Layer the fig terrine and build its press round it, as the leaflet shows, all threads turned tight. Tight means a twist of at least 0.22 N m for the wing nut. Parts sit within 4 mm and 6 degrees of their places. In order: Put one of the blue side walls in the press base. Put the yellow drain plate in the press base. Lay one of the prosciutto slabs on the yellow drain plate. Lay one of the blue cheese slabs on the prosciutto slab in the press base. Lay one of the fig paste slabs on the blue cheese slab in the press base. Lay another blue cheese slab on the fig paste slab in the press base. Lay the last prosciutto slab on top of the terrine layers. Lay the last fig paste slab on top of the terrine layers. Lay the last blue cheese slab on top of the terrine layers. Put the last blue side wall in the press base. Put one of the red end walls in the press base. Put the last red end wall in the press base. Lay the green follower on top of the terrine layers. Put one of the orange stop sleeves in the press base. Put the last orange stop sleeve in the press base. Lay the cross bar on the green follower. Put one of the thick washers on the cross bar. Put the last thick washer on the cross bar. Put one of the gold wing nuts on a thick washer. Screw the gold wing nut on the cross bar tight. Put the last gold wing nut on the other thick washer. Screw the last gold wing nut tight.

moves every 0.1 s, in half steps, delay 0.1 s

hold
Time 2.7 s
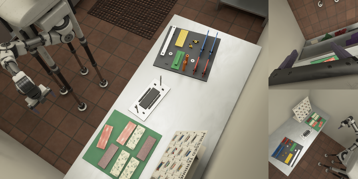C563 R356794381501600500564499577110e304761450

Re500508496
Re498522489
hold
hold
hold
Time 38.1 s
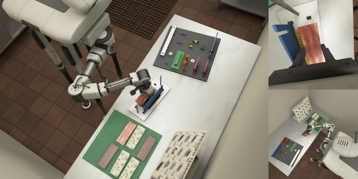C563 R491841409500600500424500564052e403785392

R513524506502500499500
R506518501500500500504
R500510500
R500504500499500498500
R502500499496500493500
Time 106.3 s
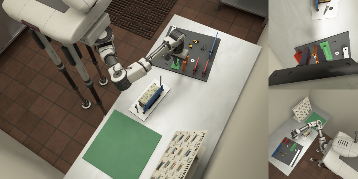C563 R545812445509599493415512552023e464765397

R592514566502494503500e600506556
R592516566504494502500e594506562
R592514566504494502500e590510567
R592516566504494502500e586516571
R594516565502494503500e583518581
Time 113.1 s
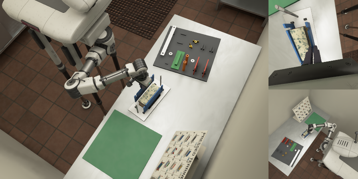C563 R487823413500600500423500564005e400776395

R496508490
R499502498
hold
R500500500
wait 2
R502500499
R503504498
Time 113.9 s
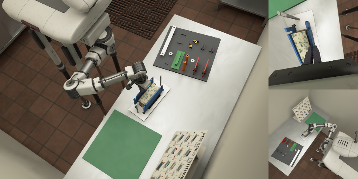C563 R486825410500600500423500564005e398778395

R504508495499502498500
R504510495
R504508495
R507506496
R507506496
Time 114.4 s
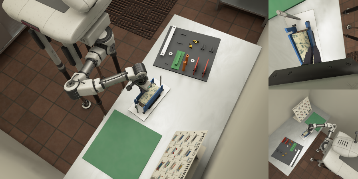C563 R487827409501600499424501565005e399779395

R505508497
R502510499
R500510500
R500510500
R500512500
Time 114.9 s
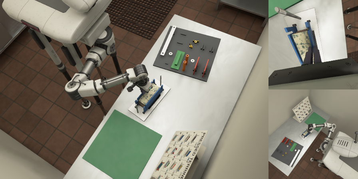C563 R488829409501600500424501565005e400781394

R500510500
hold
hold
R500500500500500500510
R500500500500500500507
hold
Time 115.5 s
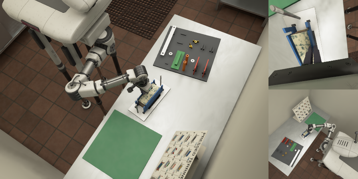C563 R488831409501600500424501565005e399782394

hold
hold
hold
hold
hold
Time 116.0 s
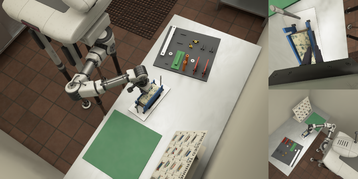C563 R488831409501600500424501565012e399782394

hold
hold
hold
hold
hold
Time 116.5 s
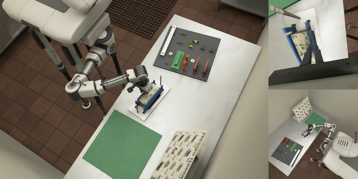C563 R488831409501600500424501565012e399782394

hold
R500486500
R506472501500500500512e506478501
R531458509500496500500
R564454520500494500500
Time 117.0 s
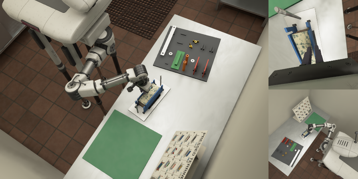C563 R489829409501600500424501565012e400780394

R591464526500490500500
R604480528500490500500
R609492529500490500500e619480488
R610498531500490500500e617482496
R608500535500490500500e617488503
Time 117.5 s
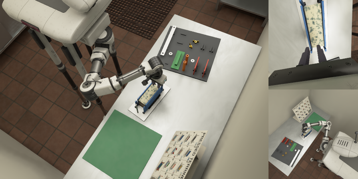C563 R514821416500600500419500558024e431772390

R607500540500492500500e616496509
R604502547499492498500e611496516
R600502551499492498500e606494524
R595502559499490498500e603496530
R594500565502490499500e602500536
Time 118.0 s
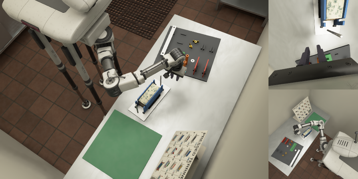C563 R539821426500600500415500552024e455771393

R590502569502492499500e599502543
R586502574500492500500e595504547
R579504576499490498500e591504552
R575504572499490498500e583504555
R563506560500492500500e568508550
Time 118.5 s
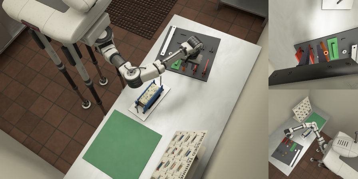C563 R564822446500600500410500544024e486772407

R551508549e552506543
R537508534502498499500
R523508521
R511506510
R504504502499500498500
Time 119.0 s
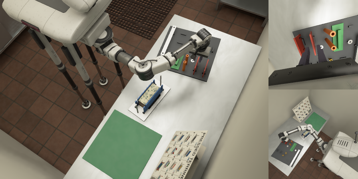C563 R574824455499600500409499541024e494773414

hold
hold
R500510500
R500522500
R500528500
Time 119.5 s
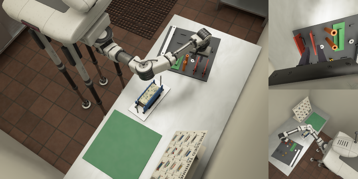C563 R574826456500600500409500541024e495774414

R500526500
R500524500
R500522500
hold
R500504500
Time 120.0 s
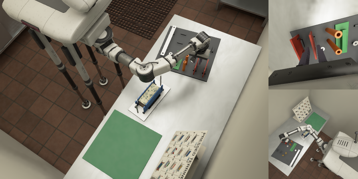C563 R574832456500600500409500541024e495778413

hold
R500500500500500500476
hold
hold
hold
hold
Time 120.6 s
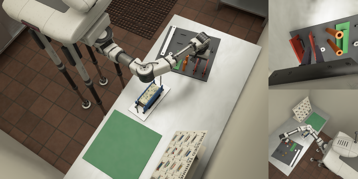C563 R574832456500600500409500541007e495778413

hold
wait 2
R500478500e497484502
R497454499e496472505
R490426495e489462502
R480410491e483456499
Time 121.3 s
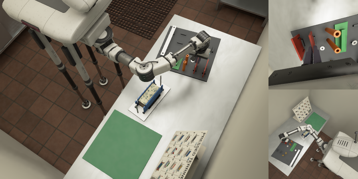C563 R574828456500600500409500541005e494775414

R472400485e474450495
R465400482500498500500e468450494
R456410478500494500500
R449424475501490502500
R451446474499478503500
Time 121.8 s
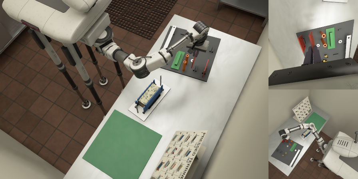C563 R567803452501600500408501539005e487763412

R458462477498468501500
R459474478498462501500e466492479
R458478477501462502500e463496478
R454480474501462502500e461502475
R450484472500462500500e460508473
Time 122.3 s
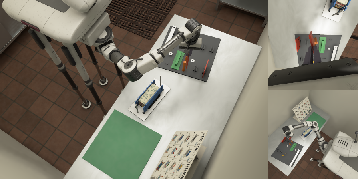C563 R553792445500600500400500510005e476760405

R447488471500462500500e457508472
R447490471498462501500e458510474
R447488471498460501500e457510475
R447490471501460502500e447498479
R444490471501462502500e440488483
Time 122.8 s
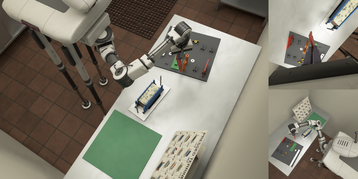C563 R541789438501600500402501478005e466762400

R446490472499462503500e445496482
R448494473498462501500e450502484
R452500475500462500500e443494488
R455506476501462502500e446498489
R458510477501462502500e449502489
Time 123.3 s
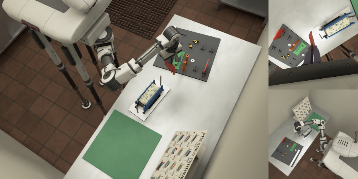C563 R526788431501600500418500443005e449761395

R460516477500464500500e447502490
R458524477500468500500e449512489
R452546475498480501500e437516489
R451568474e428514493
R461572479e439518493
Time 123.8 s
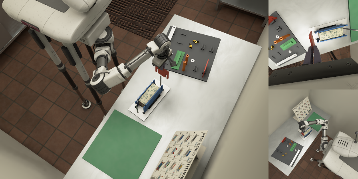C563 R516794425500600500435500424005e437763392

R474562485e461528491
R486546492e481524493
R492530495501500502500e490516495
R497514499
hold
